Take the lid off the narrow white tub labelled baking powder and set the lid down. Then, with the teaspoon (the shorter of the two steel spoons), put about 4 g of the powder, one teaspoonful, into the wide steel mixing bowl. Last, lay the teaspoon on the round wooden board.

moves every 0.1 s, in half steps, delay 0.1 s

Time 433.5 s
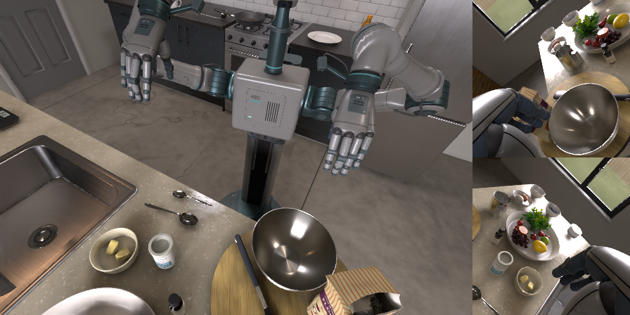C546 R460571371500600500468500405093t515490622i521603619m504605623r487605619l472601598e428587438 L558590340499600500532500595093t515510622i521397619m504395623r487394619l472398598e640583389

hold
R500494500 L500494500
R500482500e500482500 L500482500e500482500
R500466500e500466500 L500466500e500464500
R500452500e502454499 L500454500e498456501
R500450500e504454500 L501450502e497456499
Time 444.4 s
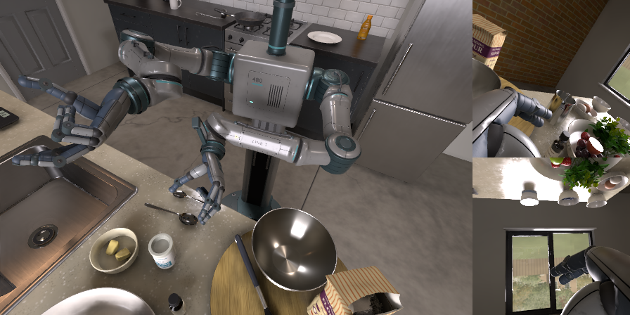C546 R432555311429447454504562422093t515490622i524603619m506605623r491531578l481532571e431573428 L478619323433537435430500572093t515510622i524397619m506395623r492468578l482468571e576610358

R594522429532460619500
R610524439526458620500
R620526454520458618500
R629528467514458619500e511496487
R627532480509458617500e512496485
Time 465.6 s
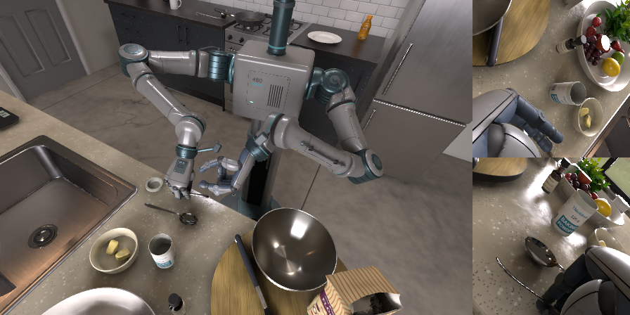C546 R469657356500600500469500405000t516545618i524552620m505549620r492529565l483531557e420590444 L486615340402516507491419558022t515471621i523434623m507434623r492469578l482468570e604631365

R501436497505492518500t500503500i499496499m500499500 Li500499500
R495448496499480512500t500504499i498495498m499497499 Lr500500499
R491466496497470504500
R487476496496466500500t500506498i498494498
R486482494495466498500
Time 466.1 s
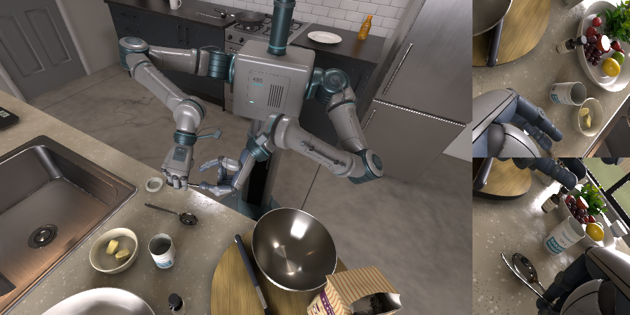C546 R468644355489599499485498401000t516545620i524553621m506549622r492528565l483531557e420585446 L486615340402516507491419558026t515473622i524432623m507432623r492469578l482468571e604631365

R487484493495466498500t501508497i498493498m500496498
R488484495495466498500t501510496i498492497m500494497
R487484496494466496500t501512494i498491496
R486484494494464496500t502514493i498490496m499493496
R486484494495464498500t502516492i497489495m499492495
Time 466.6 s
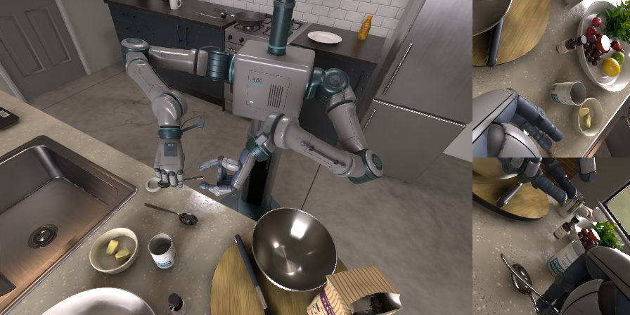C546 R464639353493599491518492402000t516545620i524552620m506549622r492528565l483531557e418589456 L486615340402516507491419558026t515473622i524432623m507432623r492469578l482468571e604631365

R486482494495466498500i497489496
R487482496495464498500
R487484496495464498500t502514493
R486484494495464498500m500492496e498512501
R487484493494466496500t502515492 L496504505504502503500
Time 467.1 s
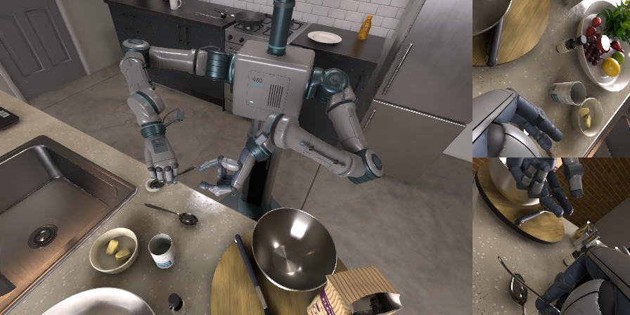C546 R461634351499599484549486414000t516546619i524552620m506548621r492528565l483531557e418591460 L486615340402516507491419558026t515473622i524432623m507432623r492469578l482468571e604631365

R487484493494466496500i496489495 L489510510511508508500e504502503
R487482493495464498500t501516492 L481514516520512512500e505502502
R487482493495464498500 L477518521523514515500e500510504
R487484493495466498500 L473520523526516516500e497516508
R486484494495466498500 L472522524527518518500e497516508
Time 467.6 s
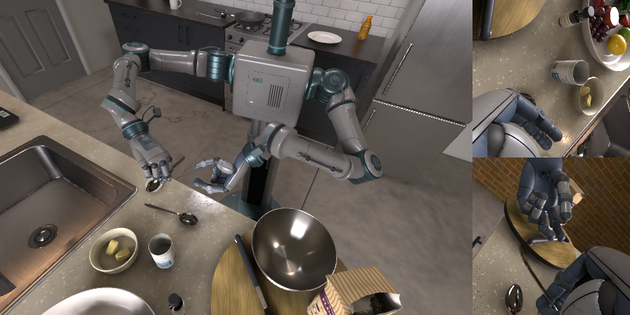C546 R458629349508598480574481435000t517546619i524552620m507547621r492528565l483531557e418593457 L482618344402505518504411545026t515473622i524432623m507432623r492469578l482468571e605632365

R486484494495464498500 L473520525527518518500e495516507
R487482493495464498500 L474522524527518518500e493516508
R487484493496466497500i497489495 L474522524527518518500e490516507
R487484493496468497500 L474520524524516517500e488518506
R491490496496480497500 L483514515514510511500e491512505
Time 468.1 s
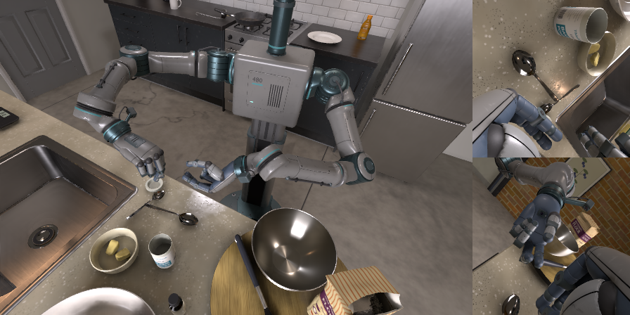C546 R454625347517596479590476464000t517546619i524552620m507547621r492528565l483531557e419592449 L474623352407482533525405518026t515473622i524432623m507432623r492469578l482468571e603636368

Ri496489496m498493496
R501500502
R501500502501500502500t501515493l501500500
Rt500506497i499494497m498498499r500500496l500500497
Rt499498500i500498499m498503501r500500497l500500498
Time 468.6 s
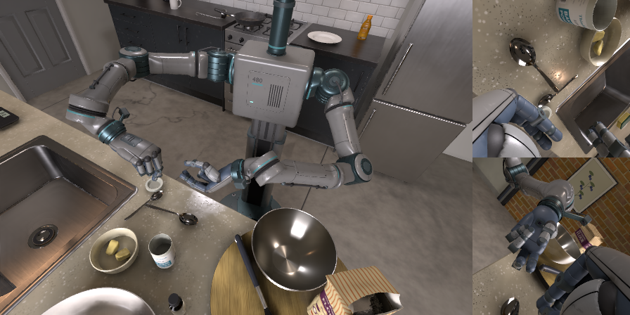C546 R453624347518596479592476470000t517546620i523552621m507547621r492528564l483531557e419592446 L473624353409477535528405513026t515473622i524432623m507432623r492469578l482468571e602638368

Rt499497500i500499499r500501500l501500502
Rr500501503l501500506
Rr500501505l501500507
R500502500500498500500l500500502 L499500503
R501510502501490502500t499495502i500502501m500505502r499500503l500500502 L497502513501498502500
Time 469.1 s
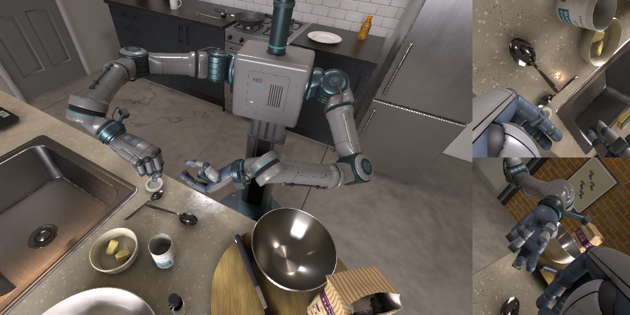C546 R453624347518596479592476470000t516544619i524553620m505549621r492529567l483531560e419592446 L473624353409478534528405513026t515473622i524432623m507432623r492469578l482468571e602638368

R502522504503480505500t499488502i502509502m500513502r499500503l500499505 L496504527501494502500
R505530504505472509500t498484502i501514503m500518502r500500506l500501507 L494508546503488501500
R505534506503468510500i500512502m501514500r500500506l500501506 L493510560504486503500
R506536508503466510500t500493501r500501503l500501504 L491508565505484504500
R505538506505466511500r500501503 L490508564505484504500
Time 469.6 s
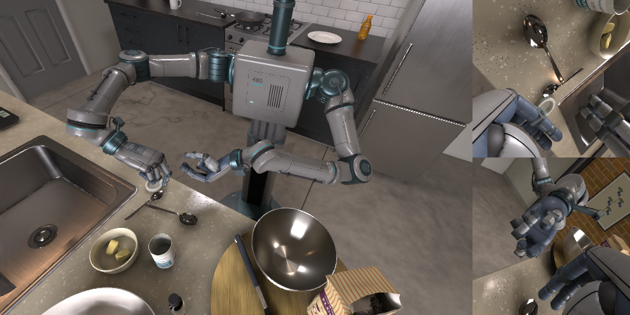C546 R454631348516598485598483492023t514529622i525567623m505567623r492529575l482531566e421592440 L471626364407475525529405514026t515473622i524432623m507432623r492469578l482468571e603641371

R505538506505466511500l500501502 L492506549504488503500
R505538506505466511500t501501500i499499500m500499500r500501502l500501502 L496504531503494501500
R505538506505466511500l500501503 L498502514
R505538506505466511500t500501500 L499502503500498500500
R505536506504466512500
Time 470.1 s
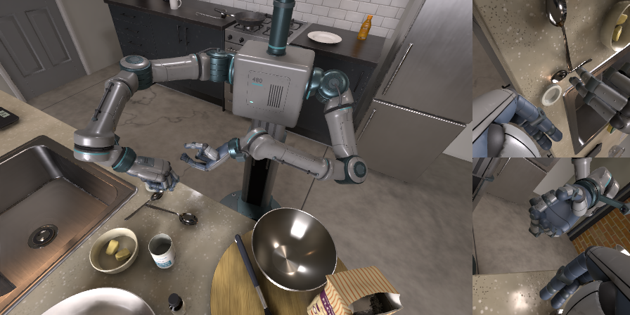C546 R455642351510599494597492524024t515528622i524567623m506567623r492531578l482532569e425593429 L470627373405473517529405514026t515473622i524432623m507432623r492469578l482468571e603645374

R505536506504466512500 L500500500
R506538508505466509500l500500501e518512473
R505538506505466509500e518518470
R503534505502466508500 Le497506504
R502532504500466504500
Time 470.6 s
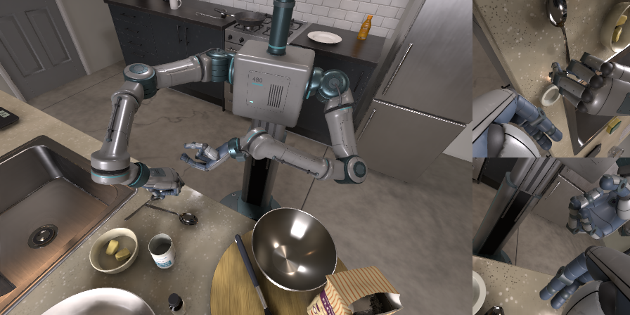C546 R456652353501600500584499554024t515528622i524567623m506567623r492531578l482532570e430596421 L470627373405473517529405514026t515473622i524432623m507432623r492469578l482468571e603645374

R501530502501464502500
R500526500501466502500
R501522497500472500500
R499514494500478500500
R497508490500482500500
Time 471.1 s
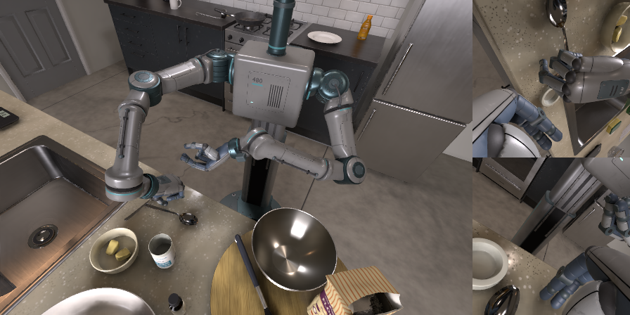C546 R457659353500600500564500577024t515528622i524567623m506567623r492531578l482532570e435599414 L470627373405473517529405514026t515473622i524432623m507432623r492469578l482468571e602646375

R495502487500486500500
R494502485500488500500
R494502483500488500500t499498500
R494500485500488500500t499497501
R496496488500486500500
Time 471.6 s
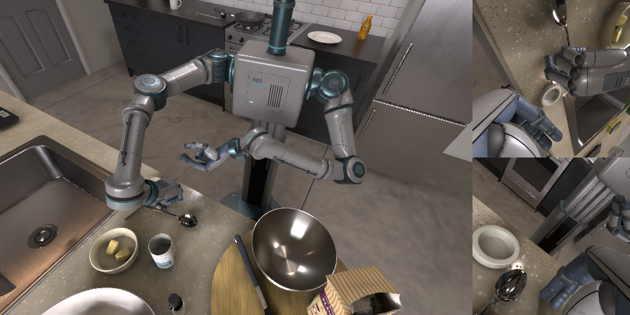C546 R455659349500600500553500585022t515530622i524567623m506567623r492531578l482532570e440599409 L470627373405473517529405514026t515473622i524432623m507432623r492469578l482468571e602646374

R495484496501478502500t499497501
R496474502500470500500t500499500
R498468505500464500500t500501500e508466498
R498470505500464500500e511460495
R493478504500464500500e508470498
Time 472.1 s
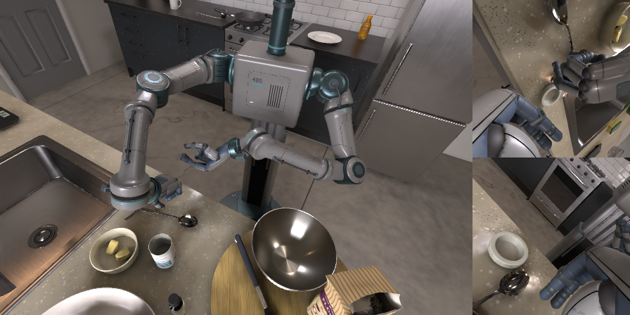C546 R454655349500600500533500594025t515527622i524567623m506567623r492531578l482532570e443595406 L470627373405473517529405514026t515473622i524432623m507432623r492469578l482468571e602646374

R488490502500464500500e506480499
R483496502501464502500e504484500
R485496501500464500500e503484501
R485498501500466500500e501486502
R485498501500466500500e499488503
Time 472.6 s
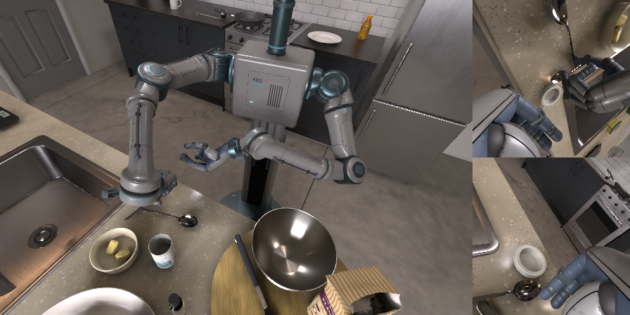C546 R450651349500600500495500600024t515528622i524567623m506567623r492531578l482532570e445588406 L470627373405473517529405514026t515473622i524432623m507432623r492469578l482468571e602646375

R483498502500464500500e495488507
R483496502500464500500e491492509
R485494501500464500500e491490509
R485498501500464500500e490490512
R483498502500466500500e489490513
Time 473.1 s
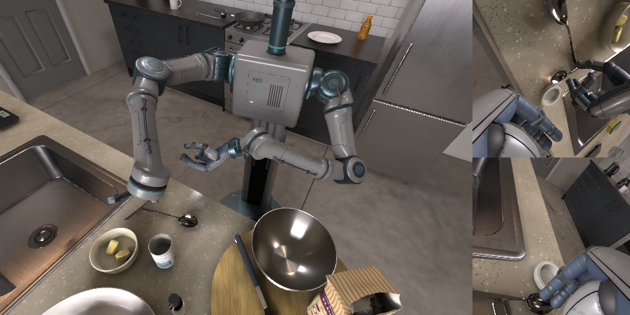C546 R446650350501600500461500592024t515528622i524567623m506567623r492531578l482532570e443585408 L470627373405473517529405514026t515473622i524432623m507432623r492469578l482468571e602646375

R483496502500466500500e486492516
R483496502499464503500e484494517
R486498503499466503500
R488498502500470500500
R491498500500478500500
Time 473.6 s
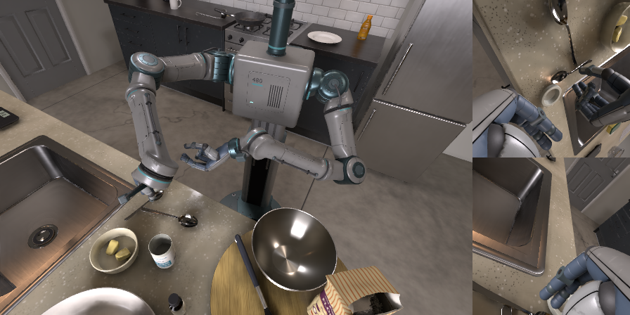C546 R442649350500600500433500575024t515528622i524567623m506567623r492531578l482532570e439584412 L470627373405473517529405514026t515473622i524432623m507432623r492469578l482468571e602646374

R494500501500488500500
hold
hold
hold
R498514501500498500500
R497530504
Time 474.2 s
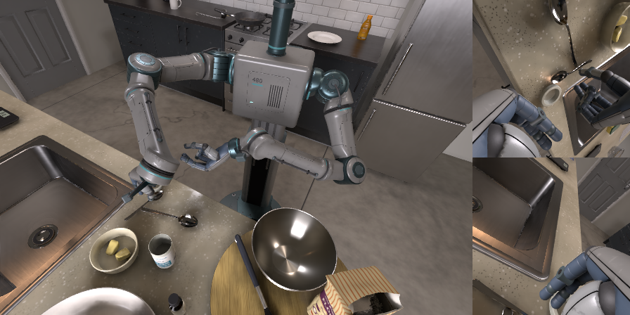C546 R441649350500600500428500569024t515528622i524567623m506567623r492531578l482532570e437585414 L470627373405473517529405514026t515473622i524432623m507432623r492469578l482468571e602646374

R497536504
R498532501
R498524501
R500520500
R500516500
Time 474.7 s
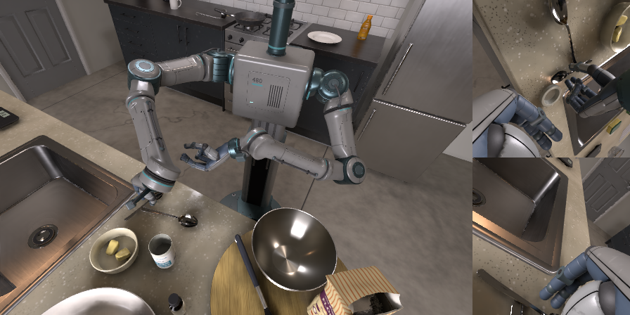C546 R440657351500600500427500568024t515528622i524567623m506567623r492531578l482532570e436590414 L470627373405473517529405514026t515473622i524432623m507432623r492469578l482468571e602646374

R500514500
hold
Rt500499500
R498508501t500499500
hold
Rt500504500i500494499m501495500
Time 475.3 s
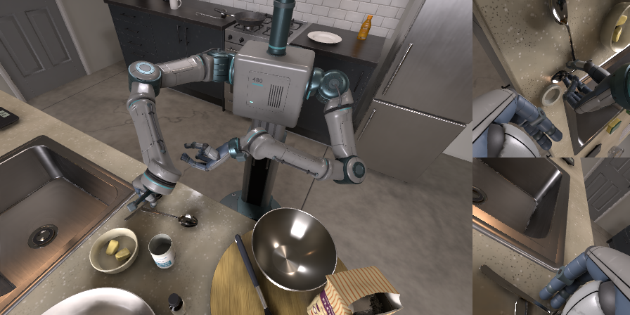C546 R440659351500600499427501568023t515529622i524567623m506567623r492531578l482532570e436591414 L470627373405473517529405514026t515473622i524432623m507432623r492469578l482468571e602646374

R500504500
R501502502m500495500
Rt500505500m500495500
Rt500505500i500499500m500495500
Rt500506500m500495500
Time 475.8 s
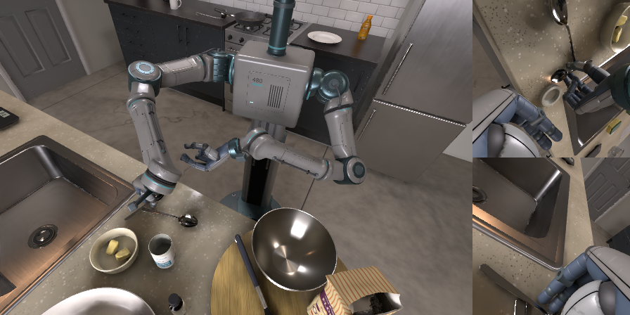C546 R440659351500600499427501568015t515531622i524561622m506560623r492531578l482532570e436591414 L470627373405473517529405514026t515473622i524432623m507432623r492469578l482468571e602646374

Rt500506500i500504501m500495500
Rt500506500m500495500
Rt500507499m500494499
Rt500508499m500496500
R496502502t500507499
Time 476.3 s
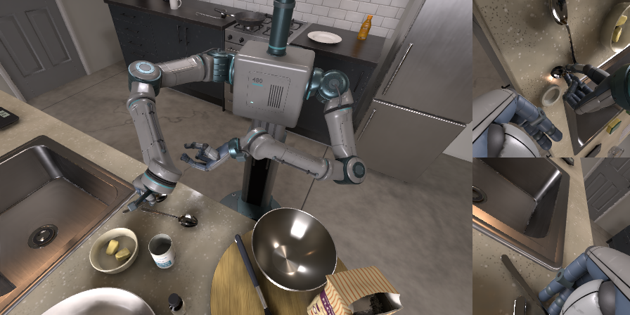C546 R441659351500600499427501568007t515537623i524565623m507553623r492531578l482532570e436591414 L470627373405473517529405514026t515473622i524432623m507432623r492469578l482468571e602646374

R496494502t500503499i500497500m500499500
R498482501t501509496i499493499m499494497r500500498l501500499
R500470500t502516492i499489498m499489494r500499496l501499496
R502464499t501514494i499492498m499491495l502499496
R500462500t501512495i499494499r500499496l502499496
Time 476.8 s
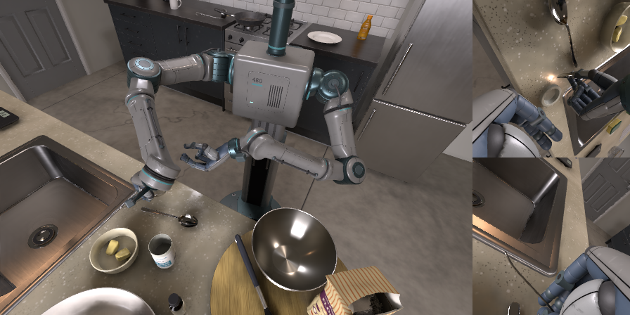C546 R440655351500600500427500568000t517545620i523557622m507549622r492531576l482531568e436589414 L470627373405473517529405514026t515473622i524432623m507432623r492469578l482468571e602646374

R499466498t500511495r500499496l502500496
R500482500t499506498i500499500m499496499r500499496l501499496
Rr500499496l501499496
Rr500499496l500499496
Rm499495498r500499496
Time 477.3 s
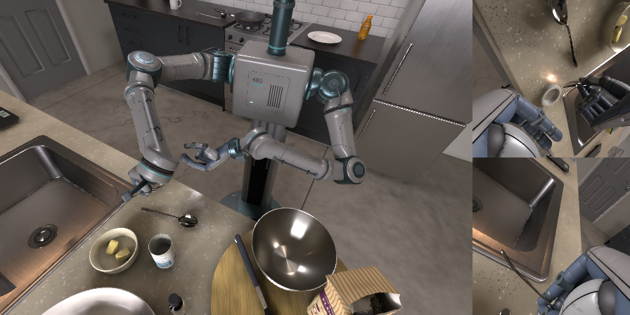C546 R440649351500600500427500568000t517545620i523557622m507549623r492529571l484530561e436584415 L470627373405473517529405514026t515473622i524432623m507432623r492469578l482468571e602646374

Ri500498499r500499496l501500503
hold
hold
hold
Rl501500503
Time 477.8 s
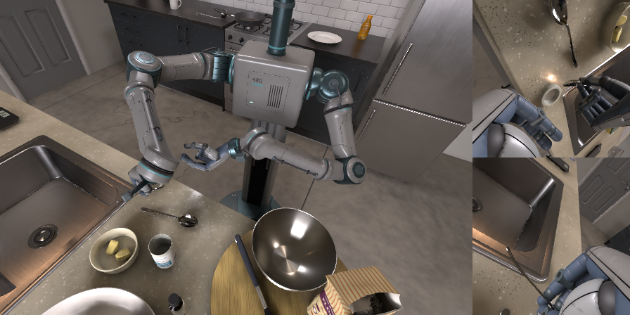C546 R440649351500600500427500568000t517546620i523557621m506549623r492528569l484529561e436584415 L470627373405473517529405514026t515473622i524432623m507432623r492469578l482468571e602646374

hold
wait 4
R500500500500506500500
R500498500499514498500
R501496502498524496500
R500498504498530496500
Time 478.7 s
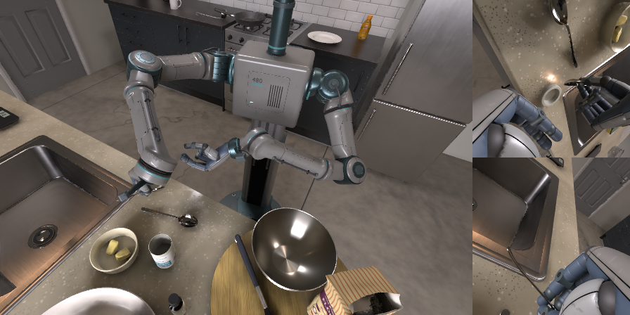C546 R440649351501600499432501574000t517546620i523557621m506549623r492528569l484529562e437584414 L470627373405473517529405514026t515473622i524432623m507432623r492469578l482468571e602646374

R500498504501534497500e509498491
R502498504500536496500
R501498502498536496500
R499498503498536496500
R500496504498536496500
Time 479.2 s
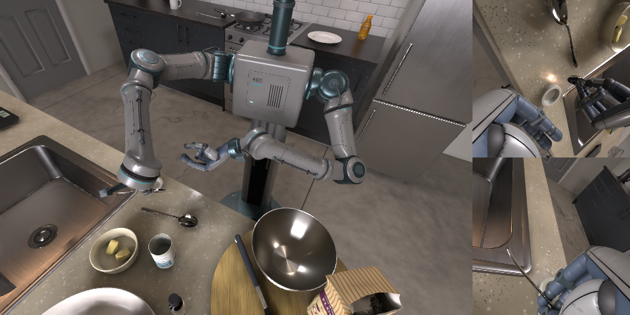C546 R440648352504600498460504592000t517546620i523557621m506549623r492528569l484529562e439582413 L470627373405473517529405514026t515473622i524432623m507432623r492469578l482468571e602646375

R500496504500536496500
R501496502500536496500
R503494501501536497500
R502492499501536497500
R503490496501536497500
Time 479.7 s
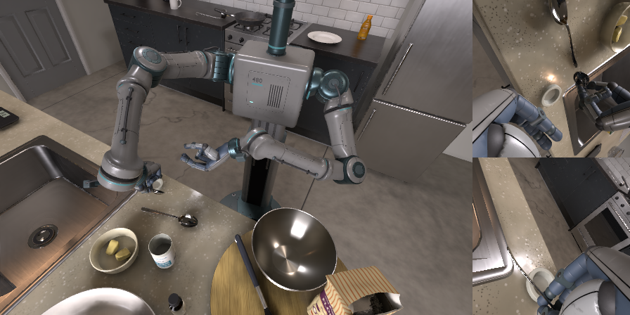C546 R441647353506600496494505600000t517546620i523557621m506549623r492528569l484529562e441580412 L470627373405473517529405514026t515473622i524432623m507432623r492469578l482468571e602646375

R503488496503536496500
R503488496502536495500
R503488496500536496500
R503488496501536497500
R503486496503536496500
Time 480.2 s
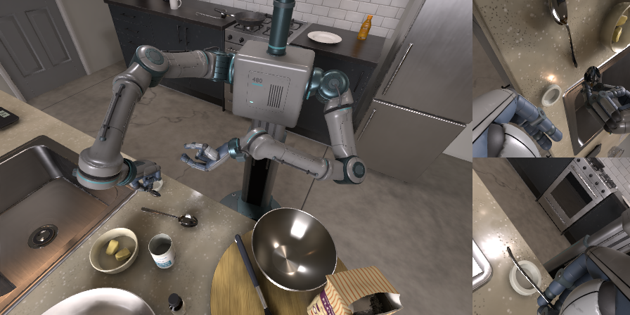C546 R442644352508600494529503596000t517546620i523557621m506549623r492528569l484529562e443579411 L470627373405473517529405514026t515473622i524432623m507432623r492469578l482468571e602646375

R503486496503536496500
R503484496503536496500
R505482497503536496500 L497500499501500502500
R508476498503536496500 L487506497501492506500
R509472500503536496500 L475514495502484512500
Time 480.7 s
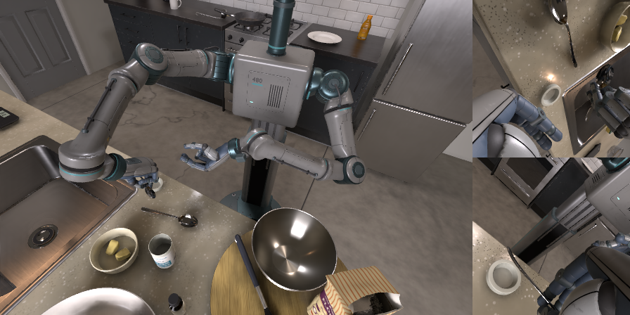C546 R443639351509599494560499580000t517546620i523557621m506549623r492528569l484529562e442578412 L469627373405472516530406514026t515473622i524432623m507432623r492469578l482468571e602646375

R506470499503536496500 L464520491504478521500
R506472499504536495500 L459524490503474523500
R508472498504534495500 L456526489503472523500
R509474500503530496500 L456524489504472525500
R506478499501524497500 L463520490504476521500
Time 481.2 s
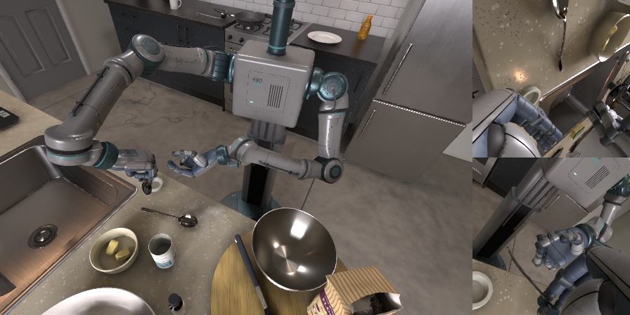C546 R445631350510599495583494555000t517546620i523557621m506549623r492528569l484529562e439574416 L459632369412454495544413520026t515473622i524432623m507432623r492469578l482468571e593660388

R503486501501516497500 L471516492503480514500
L484510495502488508500
R502500499500502500500
hold
hold
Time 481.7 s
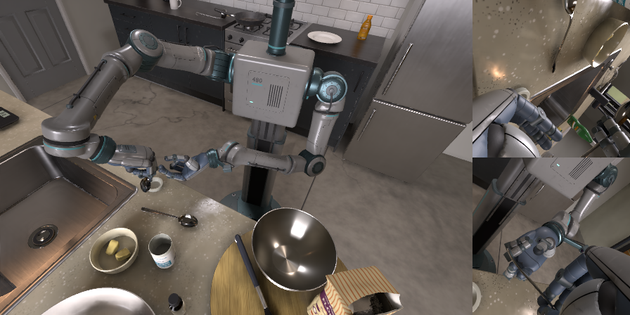C546 R446629350511599494588493546000t517546620i523557621m506549623r492528569l484529562e438572419 L454635367417446484550417524026t515473622i524432623m507432623r492469578l482468571e584667403

hold
L488494499503500496500
L477488498506498490500e467496497
L471482497505498488500e459492494
L469482496504498491500
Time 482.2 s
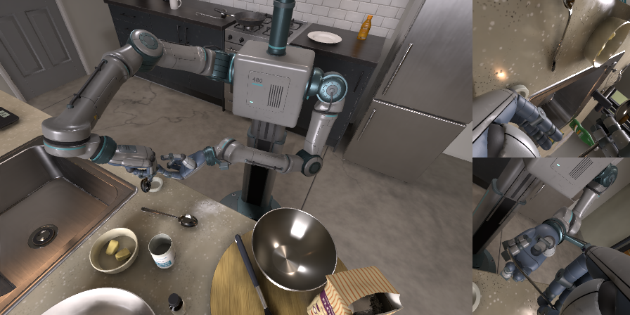C546 R446629350511599494588493546000t517546620i523557621m506549623r492528569l484529562e438572419 L451633367415450482546414522026t515473622i524432623m507432623r492469578l482468571e580667403

L473484496
L478488496501500497500
L482490496
L483490498
L490496498
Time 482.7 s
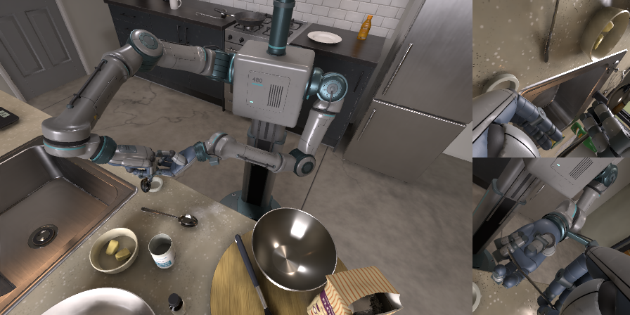C546 R446629350511599494588493546000t517546620i523557621m506549623r492528569l484529562e438572419 L444629366414453481543412521026t515473622i524432623m507432623r492469578l482468571e572664400

L497498499
hold
hold
Lt500495500i500506500m500505500
L497500499
Li500506499m500505500
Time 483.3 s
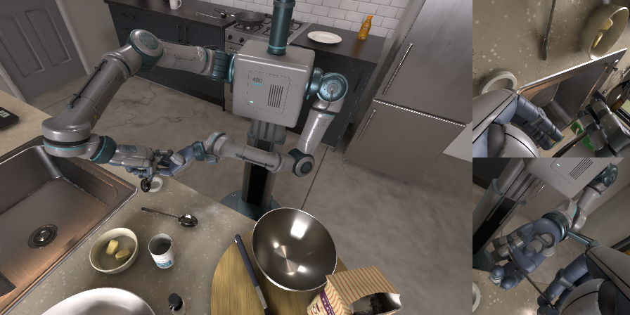C546 R446629350511599494588493546000t517546620i523557621m506549623r492528569l484529562e438572419 L443629366414453481543412521025t515472622i524433623m507433623r492469578l482468571e570664400

Lt500496500i500506499m500505500
Lt500496500m500505500
Li500502500m500505500
Lt500496500i500502499m500505500
Lt500496500i500504499m500505500
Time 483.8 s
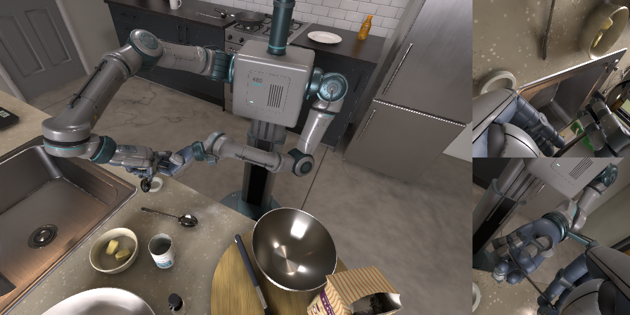C546 R446629350511599494588493546000t517546620i523557621m506549623r492528569l484529562e438572419 L443629365414453481543412521010t515466622i524441622m507441623r492469578l482468571e570664400

Lt500496500i500503499m500505500
Lt499496500i500498501m500505500
Lt499496500i500497501
Lt500501500m500501500
Li500503499
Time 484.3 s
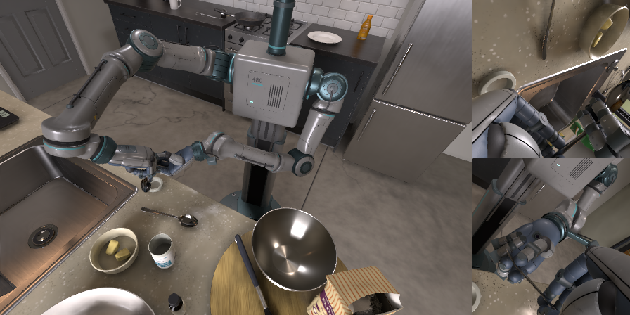C546 R446629350511599494588493546000t517546620i523557621m506549623r492528569l484529562e438572419 L443629365414453481543412521002t515461622i524442622m507447623r492469578l482468571e570664400

Li500504499
hold
Li500497501
Li500503500
hold
hold
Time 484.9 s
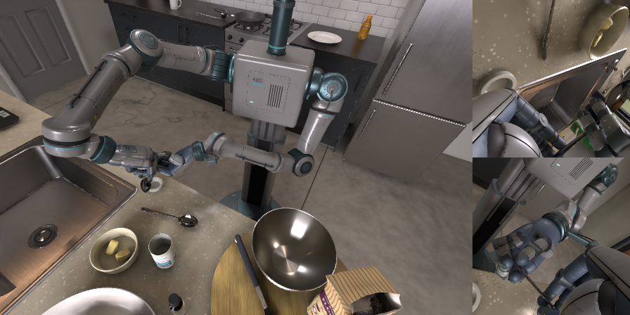C546 R446629350511599494588493546000t517546620i523557621m506549623r492528569l484529562e438572419 L443629365414453481543412521002t515463622i524445621m507447623r492469578l482468571e570664400

Lt500495499i499501500m499503499
Lt501487495i499503499m499507497r500501497l501500498
Lt502480492i498507498m499510495r500501496l502501496
Lt502480491i498509497m499511494r500501496
Lt502480491m499511494r500501496l502500496
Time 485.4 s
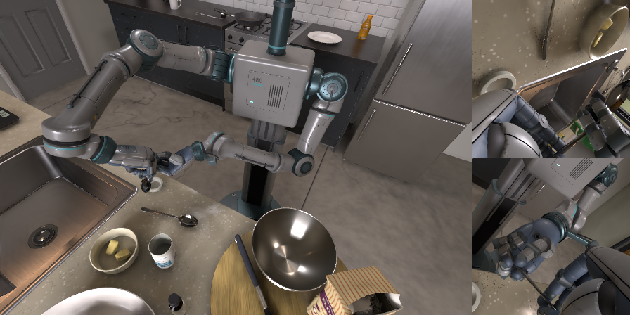C546 R446629350511599494588493546000t517546620i523557621m506549623r492528569l484529562e438572419 L443629365414453481543412521000t515460622i523447621m506449623r492469576l482469569e570664400

Lm498512494r500501496l502500496
Lr500501496l501501496
Lr500501496l501501496
Rt498490501i500505501m500508500r499503507l499503507 Lr500501496l501501496
Rt498480502i501512502m501520501r499503508 Lm502510495r500501496
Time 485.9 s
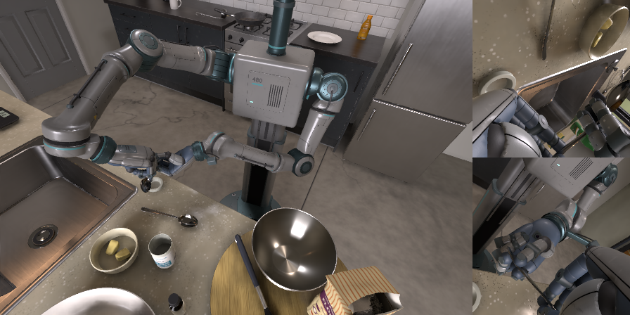C546 R446629350511599494588493546000t517546620i523557621m506549623r492528569l484529562e438572419 L443629365414453481543412521000t515460622i523448620m502450623r492471571l484470562e570664400

Ri500512501m500520500r499502505l499503507 Lr500501496
Rm500513500r500501503 Li498508497m503509495r500501496l500499499
hold
Rl500501502
R498496501 Lt501480491r499500497l500499499
